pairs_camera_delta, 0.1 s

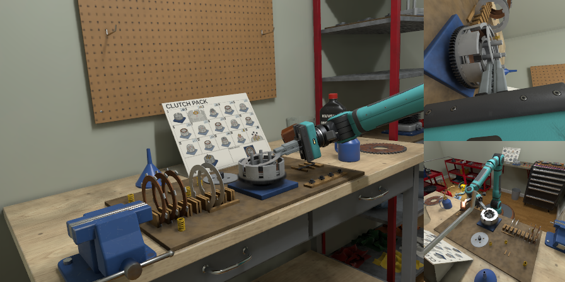R 198 33 1054, -93 34 -17, -29 -93 -23, 1. Camera 361, -8 -98 -19

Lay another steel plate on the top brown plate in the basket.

position x=+0 y=+3 z=+1 rotation rx=+0.0 ry=+0.0 rz=+0.1 grip=-1
